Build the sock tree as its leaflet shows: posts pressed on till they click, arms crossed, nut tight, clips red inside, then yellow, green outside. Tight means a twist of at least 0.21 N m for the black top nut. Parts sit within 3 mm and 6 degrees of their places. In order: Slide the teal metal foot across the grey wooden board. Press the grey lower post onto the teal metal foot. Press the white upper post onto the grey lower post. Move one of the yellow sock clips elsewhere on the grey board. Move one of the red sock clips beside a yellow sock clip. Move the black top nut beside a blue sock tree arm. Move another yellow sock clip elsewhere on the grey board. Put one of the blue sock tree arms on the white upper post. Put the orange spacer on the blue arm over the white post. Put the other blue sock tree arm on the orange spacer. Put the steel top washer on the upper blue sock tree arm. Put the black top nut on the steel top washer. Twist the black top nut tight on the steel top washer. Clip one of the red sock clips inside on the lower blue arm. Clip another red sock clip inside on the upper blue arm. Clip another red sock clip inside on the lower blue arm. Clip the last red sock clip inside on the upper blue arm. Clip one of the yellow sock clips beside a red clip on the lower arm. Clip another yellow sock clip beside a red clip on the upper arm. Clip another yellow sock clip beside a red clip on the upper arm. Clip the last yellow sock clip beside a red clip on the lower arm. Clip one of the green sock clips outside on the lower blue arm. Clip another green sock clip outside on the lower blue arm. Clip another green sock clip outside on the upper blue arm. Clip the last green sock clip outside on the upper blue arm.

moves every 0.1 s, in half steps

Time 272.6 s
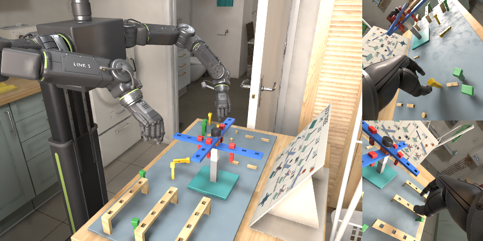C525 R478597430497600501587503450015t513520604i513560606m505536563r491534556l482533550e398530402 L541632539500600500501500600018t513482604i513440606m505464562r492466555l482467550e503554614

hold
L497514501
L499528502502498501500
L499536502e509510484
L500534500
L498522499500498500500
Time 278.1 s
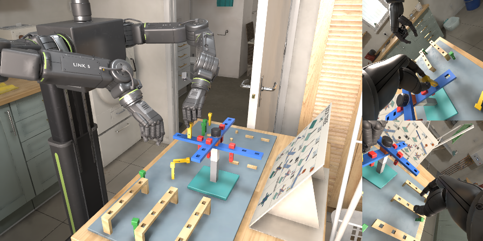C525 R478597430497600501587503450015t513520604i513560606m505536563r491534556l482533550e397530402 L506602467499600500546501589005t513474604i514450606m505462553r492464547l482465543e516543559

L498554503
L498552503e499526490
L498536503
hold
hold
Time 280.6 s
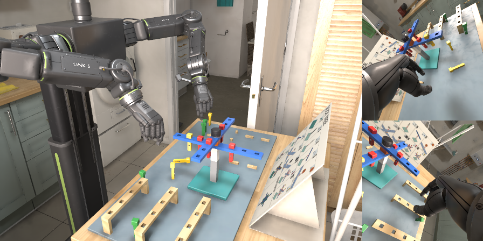C525 R478597430497600501587503450015t513520604i513560606m505536563r491534556l482533550e397530402 L518614510500600499476501597018t513482604i513439605m505464562r492466555l482467549e511538601

L528534614500452500500l500501501
L528532614502452501500
L531532613503452499500
L528534614503452499500
L528534614501452498500
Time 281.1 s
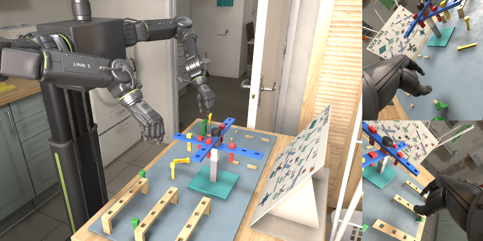C525 R478597430497600501587503450015t513520604i513560606m505536563r491534556l482533550e398530402 L524621533500600499445500583018t513482604i513439605m505464562r492466556l482467550e499546620

L528534614501452498500
L530532615500452500500
L529532612502452501500
L529532612502452501500
L527530607503454499500
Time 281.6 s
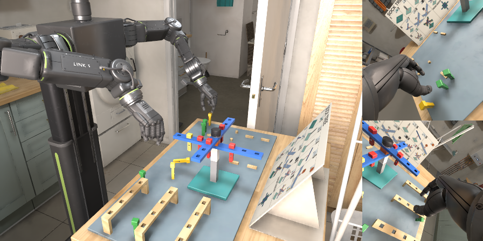C525 R478597430497600501587503450015t513520604i513560606m505536563r491534556l482533550e398530402 L531628557500600499420500560018t513482604i513439605m505464562r492466556l482467550e486549632

L522526592501460498500
L517520572501468498500
L510512544
hold
hold
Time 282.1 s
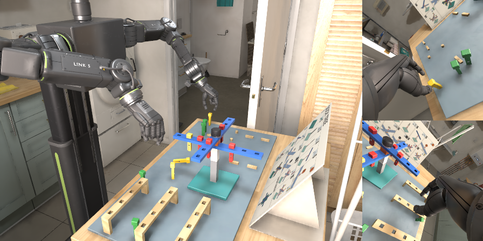C525 R478597430497600501587503450015t513520604i513560606m505536563r491534556l482533550e398530402 L534632571500600500409500542018t513482604i513439605m505464562r492466556l482467550e480549636

L499498502500498500500
hold
hold
R505520516500494500500t500498500i500501500e515518497 L496514500
R511544534500486500500e533530498 L496528500
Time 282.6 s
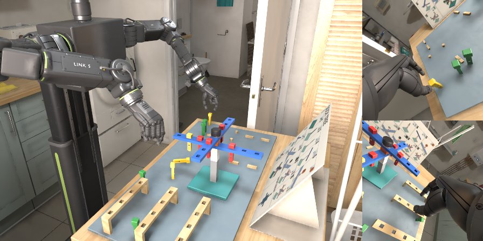C525 R478597431497600501587503451016t513519604i513560606m505536563r491534556l482533550e398530402 L534633571500600500409500541018t513482604i513439605m505464562r492466556l482467550e480549636

R523572554500474500500 L496538500
R530592569501468498500 L496536500
R534604579500462496500 L497524501
R533610585500462496500
R531610584500460496500e589560525 L497502501500502500500
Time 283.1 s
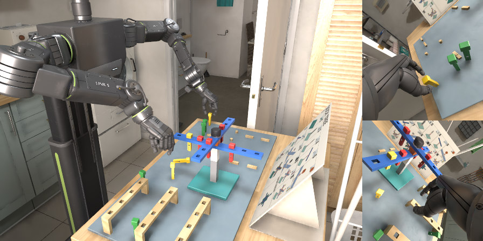C525 R485615444498600499596502471018t513518604i513561606m505536563r491533556l482533550e413540403 L534639571500600500409500541018t513482604i513439605m505464562r492466556l482467550e484550634

R529606583502462497500e583560528
R526592572502466497500e570558530
R521574557502474497500e553548525
R513544535502484497500e530534517
R505522516501492498500e516516509
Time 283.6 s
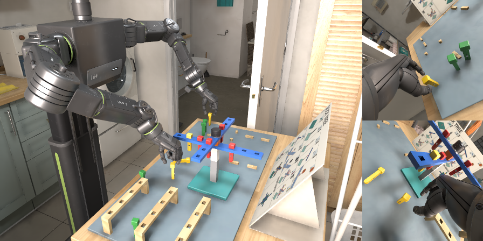C525 R490633458499600500600501492018t513518604i513561606m505536563r491533556l482533550e427550408 L534639571500600500409500542018t513482604i513439605m505464562r492466556l482467550e483550634

R500506504
hold
hold
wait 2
R497500498 L497498498
R497500496
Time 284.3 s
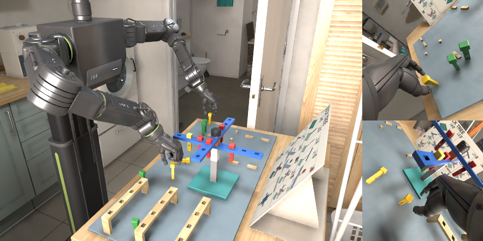C525 R491634458500600500600500493018t513518604i513561606m505536563r491533556l482533550e427551409 L534639571500600500409500542018t513482604i513439605m505464562r492466556l482467550e483550634

hold
hold
L498500499
hold
hold
R496508511501506498500 Lt500497500i500502500
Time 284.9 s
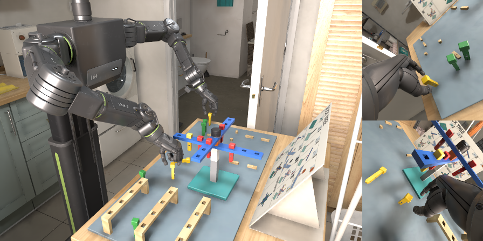C525 R491634458500600500600500493018t513518604i513561606m505536563r491533556l482533550e427551409 L534639571500600500409500542018t513482604i513439605m505464562r492466556l482467550e484550634

R495516520501510498500 L498500499t500495500i500504500
R496524528 Lt500495500
R498526529 Lt500495500i500504500
R500518521500502500500 Lt500496500i500504500
Lt500496500i500504500
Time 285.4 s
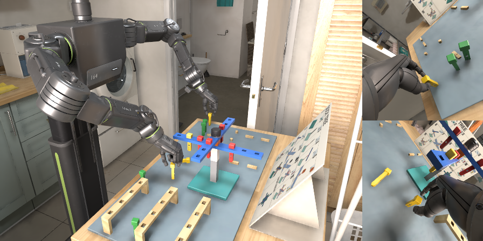C525 R491639463500600500599500489018t513518604i513561606m505536563r491533556l482533550e430556411 L534639571500600500409500542008t513475605i513445605m505464562r492466556l482467550e484550634

Lt500496500i500504500
L497496498t500496500i500504500
R496500500 L497478489t500499500i500501500
L500458475t500496499i501504499r500500499l500500499
L505440446t500491497i501509497m500500498r500500498l500500498
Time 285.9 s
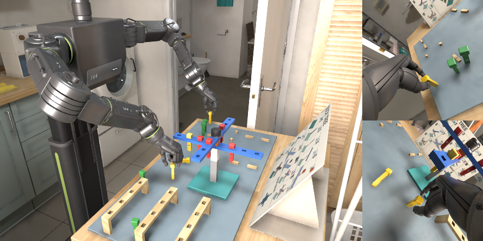C525 R491639463500600500599500489018t513518604i513561606m505536563r491533556l482533550e430557411 L534635568500600500409500542005t513473605i513447605m505464562r492466555l482467550e484550634

L509434418t501488496i502511496m500500497l501500498
L510430396500502500500r500500498l501499498
L511430387t501488496i502511496m500500497r500500498l501499498
L511428385500502500500r500500498
L511428385500502500500m500500497r500500498l500500498
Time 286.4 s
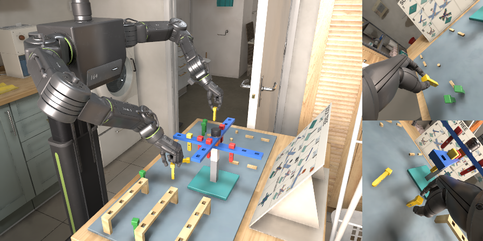C525 R491639463500600500599500489018t513518604i513561606m505536563r491533556l482533550e430557411 L537622547500600500410500543003t513471604i513448605m505463558r492466552l483467547e494549626

L511428385500504500500
L511428385m500500497r500500498l500500498
L512428383
L511428382500502500500m500500498r500500498l500500498e559468402
L511428382e554464399
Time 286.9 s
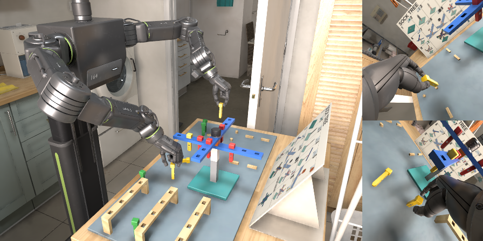C525 R491639463500600500599500489018t513518604i513561606m505536563r491533556l482533550e430557411 L540607523499600500410499544003t513471604i513448605m506463554r492466549l482467544e507545609

L511426385498504499500m500499498r500499498l500499499e545460399
L510428384
L510430384
L506434382
L501440379501502498500t502489497i501511497r499499499l500499499
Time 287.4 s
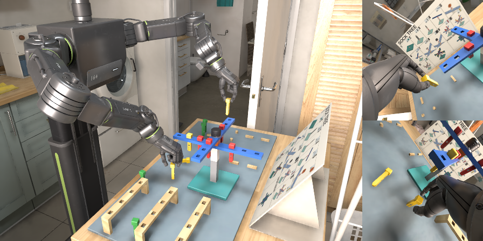C525 R491639463500600500599500489018t513518604i513561606m505536563r491533556l482533550e430557411 L543593499499600500411499546004t513471604i513448605m506462553r492465548l482466543e515537588

L488454379
L474470382498504499500e507488385
L468488402e502494402
L467500424e498498421
L477504455
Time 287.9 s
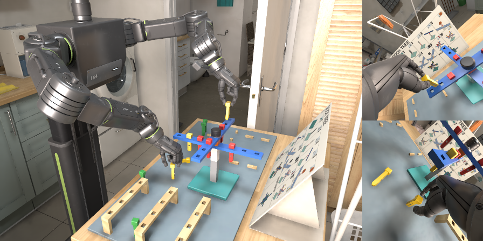C525 R491639463500600500599500489018t513518604i513561606m505536563r491533556l482533550e430557411 L539589479499600500412499547004t513471604i513448605m506462553r491464547l482465542e517535566

hold
hold
hold
hold
hold
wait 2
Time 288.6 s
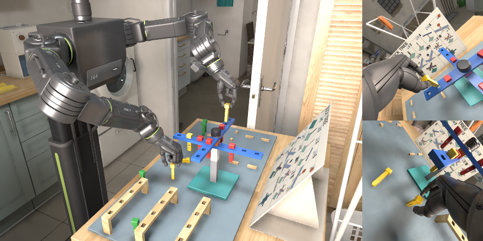C525 R491639463500600500599500489018t513518604i513561606m505536563r491533556l482533550e430557411 L538589476500600500412500547004t513471604i513448605m506462553r491464547l482465542e516535564

R498498503 L498498503
hold
hold
L496500503
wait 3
L497498505499502497500
L498502508498504495500
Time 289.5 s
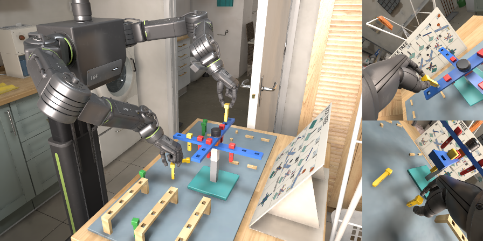C525 R491639463500600500599500489018t513518604i513561606m505536563r491533556l482533550e430557411 L538589477500600499412500547004t513471604i513448605m506462553r491464547l482465542e516535564

L498510508
L497522505
L498532503
L499538502
L497546501
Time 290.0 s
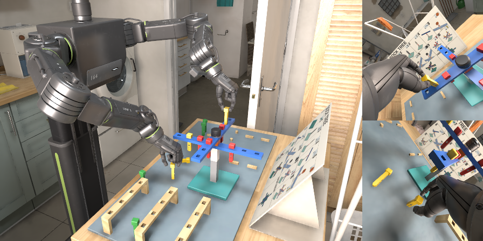C525 R491639463500600500599500489018t513518604i513561606m505536563r491533556l482533550e430557411 L538594478502600499413502549004t513471604i513448605m506462553r491464547l482465542e517537565

L497552501
L497554501
L499550502
L499534502t500489496i502512496
hold
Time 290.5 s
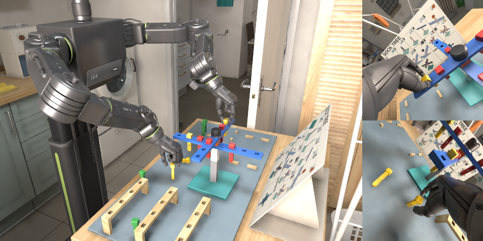C525 R491639463500600500599500489018t513518604i513561606m505536563r491533556l482533550e430557411 L538604477502600499413502549004t513471604i513448605m506462553r491464547l482465542e517543564

hold
L496500503
hold
hold
hold
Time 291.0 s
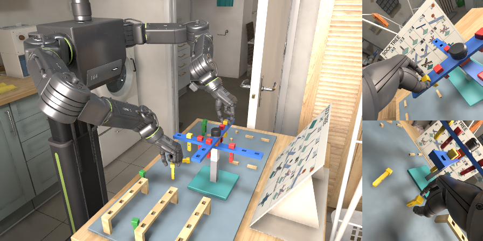C525 R490639463500600500599500489018t513518604i513561606m505536563r491533556l482533550e430557411 L537605477502600499413502549004t513471604i513448605m506462553r491464547l482465542e517544564

R499500502t500504500i500495500 L499498502t500493498i501508498
R498500503t500505500i500494500 L499496502t500498500i500502500
Rt500505500i500494500 L499494502t500501500i500499500e499492493
R498500503t500504500i500494500 L496488503t500501500i500499500
R499500502t500504500i500494500 L491470504499504502500t500502500i500498500
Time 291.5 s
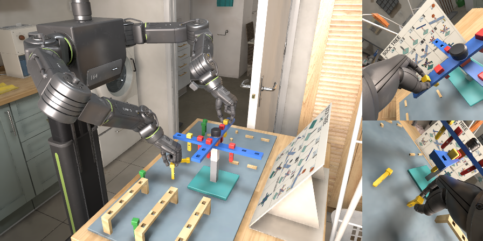C525 R491639463500600500599500489008t513524604i513553606m505536563r491533556l482533550e431557411 L537604478502600499413502549007t513473605i513446606m506462553r491464547l482465542e517543564

Ri500493500 L482450511497510505500t500502500i500498500
Rt500504500i501493500 L468436521493518512500t500508500i500494500m500500502r500500501l500500501
R499494502t500503499i501495498 L454438529489528519500m500501506r500503503l501503503
R499472502500502500500t500508498i501492497m500500498r500500498l500500499 L447460533486534524500t500506500m500502506r500502505l500501504
R500444500500504500500t501513496i502489495m500500497l500500498e498460492 L448490531485538526500m500501506r500501503l501502503
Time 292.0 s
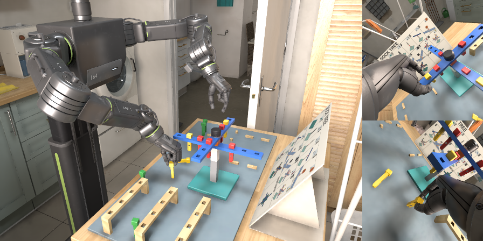C525 R491637464500600501599500488005t513524605i513549606m505536562r491534555l482533549e431556411 L530594482491599493422497562017t512481605i513440606m506464558r491467551l482466546e517539573

R507410492500510500500r500500497e496442491 L451522526483538527500m500500504r500500502l500500504
R516388479500516500500t501514496i502488496m500500497l501500498e492424489 L456548521483538527500m500499503r500500502e495534550
R531378465500520500500m500500497r500500498l501501498e487418490 L460568519484538528500l500500503
R544378449500522500500r500500498e489422496 L461582517484538528500r500500502
R554384436499522502500t502512496i502487495m500500497r500500498l500500498e486426497 L462594515484538528500r500500502
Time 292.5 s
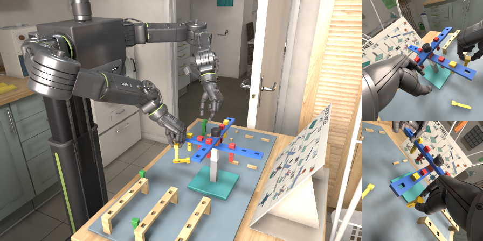C525 R496615457500600501597500476004t512526604i514549606m505536557r491534551l482534546e428542409 L520605485469594488443492582018t512482605i513439606m506463562r491466554l482467550e516545583

R560388430499522502500e488432500 L463600514483538527500
R561390428500522500500m500500497r500500498l500500498e491438504 L465602513483538527500r500500501
R563392428498522499500 L465604513484538525500r500500501
R563394428498522499500 L464604512484538525500
R561404428498522499500m500501498r500501498l500501499 L464604512484538525500
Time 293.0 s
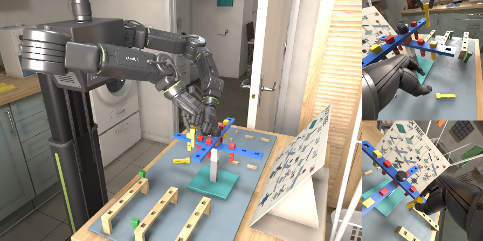C525 R509593442500600500592500461004t513525604i514549606m505536554r492533549l482534544e426530410 L513626488449585490469493595018t512482605i513439606m506463562r491467555l482467550e514562584

R547442444500520500500 L464604512484536525500
R531482460500518500500 L465598510484536525500
R516504479 L467584509486530522500
L473566508489524516500
L481540505492514510500
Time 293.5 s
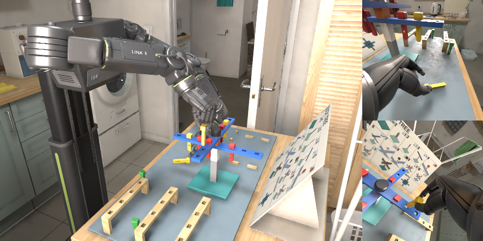C525 R515589435500600501588501453005t513525604i514549606m505537553r492534548l482535543e428528411 L506644490434575495491499600018t512482605i513439606m506463562r491467555l482467550e508582578

hold
hold
Rt503513497r500501499l500501499
hold
hold
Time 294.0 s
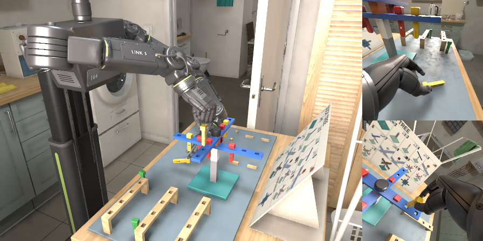C525 R515589435500600500588500453005t514525605i514549606m505537553r492535547l481535543e428528411 L506645490433574495493500600018t512482605i513439606m506463562r491467555l482467550e506584577

R500500500498504499500 L502504501500506500500
R500500500498508499500 L503508502500510500500
R499500497499510502500 L505516503500514500500
R499502497499510502500 L503522502500514500500
R498510499e510500506 L502528501
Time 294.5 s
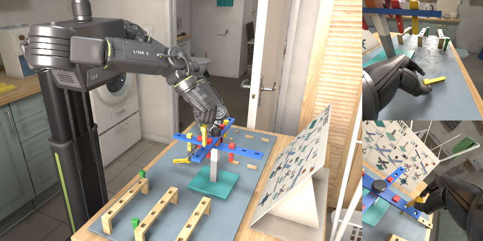C525 R516590435499600500586501448005t514525605i514549606m505537553r492535547l481536542e430528412 L507648490433574500500500600018t512482605i513439606m506463562r491467555l482467550e506585573

R497522501e510502506 L500528500
R497530501e510510503 L499520502501502498500
R497538501
R499544502
R499552502 L497500501
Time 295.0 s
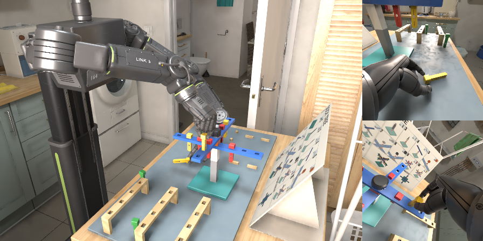C525 R516597435499600500585501448005t514525605i514549606m505537553r492535547l481536542e431530412 L507652490433574502502500600018t512482605i513439606m506463562r491467555l482467550e505587570

R499554502
R497552501
R497536501
hold
hold
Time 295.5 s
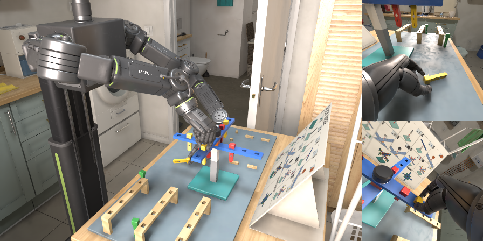C525 R516605434499600499585500448005t514525605i514549606m505537553r492535547l481536542e433535412 L507652490433574502502499600018t512482605i513439606m506463562r491467555l482467550e505587570

hold
hold
Rt500507498i500494498 L499500502t500494500i500506500
R499496502t500499500i500499500
R499492502i500501500 Li500506500
R497486501t500498500i500501500 L497500501t500495500i500506500
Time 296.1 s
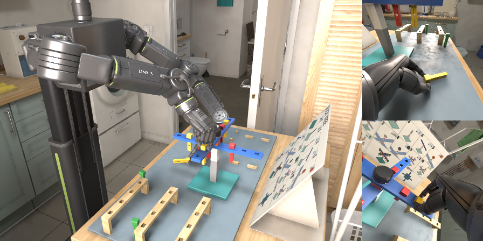C525 R516605435499600499585500448008t514523605i514550606m505537553r492535547l481536542e433535412 L507652490433574502502500600009t513476605i513445606m506463562r491467555l482467550e505587570

R496470503t500498500i500502500 Lt500495500i500506500
R492454502t500498500i500503500e493474501 Lt500495500i501507500
R468460512t500493500i500509500m500499504r500499503l500499503e482472495 Lt500498499i500504499
R439482523i499510500 L499494502t501493498i501508497m500500499r500500499l500500499
R415516533t499496500m500499506r500499506l500499503 L502476508497502496500t501489496i502511495m500500497r500500497l501500498
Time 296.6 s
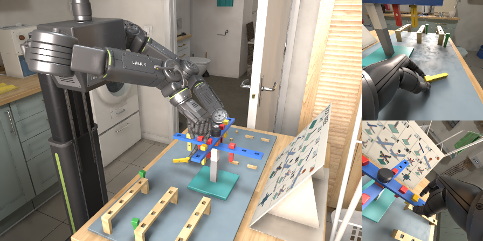C525 R510599437499600499585500448018t513517605i513560606m505536556r492534550l481535545e429531411 L507652490433574502502500600005t512474605i513450606m506463561r491467555l482467550e505587570

R402542537i499503499m500500505l501498503 L506452517496502491500t501486496i502512496e518468533
R396558538m500500505r500499503l501498503 L515430538494506478500i502512496m500500497l501500498
R392564541r500500502l501499503 L524414552492508468500m500500497r500500498l501500498
R392566541r500500502e470538483 L529406551489510462500r500500498
R392566543e472540484 L531398535488512459500
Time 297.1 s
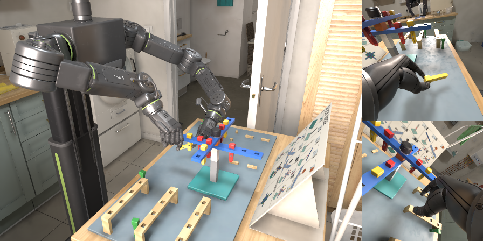C525 R489611444500600499585500448019t513517605i513562605m505536562r492533555l482533549e421537406 L512637498449586500507504600004t512473605i513449606m506463557r492467551l483467547e509578583

R392568541l500500501e476542486 L531394510489512457500t502488496m500500497r500500498l500500498
R393568539503500499500e476552489 L529390489489512457500
R399570537e482552492 L528390470489512457500
R408572533 L526388457488512456500m500500498r500499498l500499498
R434568525 L526388450488512456500
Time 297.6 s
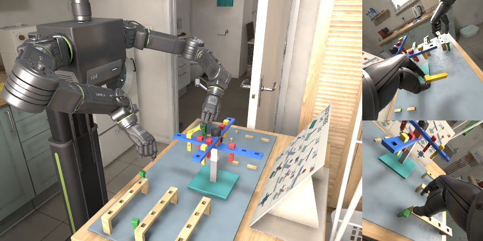C525 R469625452500600500585500448019t513517605i513562605m505536562r492533555l482533550e417547404 L519615494477597496517508598004t513473604i513449606m506463554r492466549l482466544e513564588

R460562514 L525386447488512456500e519440470
R482542508 L526388446488512456500e518436469
L525390443488512456500e515440465
L526400441488512456500m500499500r500499499l500499499
L527410439488510456500
